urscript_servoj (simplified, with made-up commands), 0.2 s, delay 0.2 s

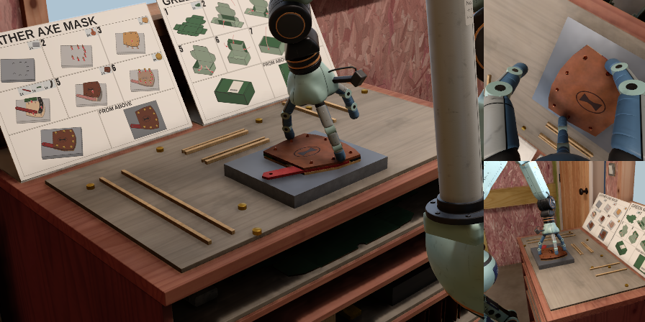R joints -10 25 125 -41 32 -41, 361 -17 71, -1 -34 -94, 3 94 -34, 134, tips 0 -71 149, 69 35 147, -68 35 147. Torso joints 260. Base. Camera -636 973 630, 72 -57 -40, -63 -77 -4
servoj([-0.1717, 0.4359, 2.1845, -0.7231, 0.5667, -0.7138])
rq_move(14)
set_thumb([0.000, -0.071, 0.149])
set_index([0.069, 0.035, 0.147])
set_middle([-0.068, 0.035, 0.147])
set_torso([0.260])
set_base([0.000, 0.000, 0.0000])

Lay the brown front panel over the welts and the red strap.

servoj([-0.1684, 0.4310, 2.1888, -0.7285, 0.5672, -0.7126])
rq_move(0)
set_thumb([0.000, -0.082, 0.147])
set_index([0.071, 0.041, 0.147])
set_middle([-0.071, 0.041, 0.146])
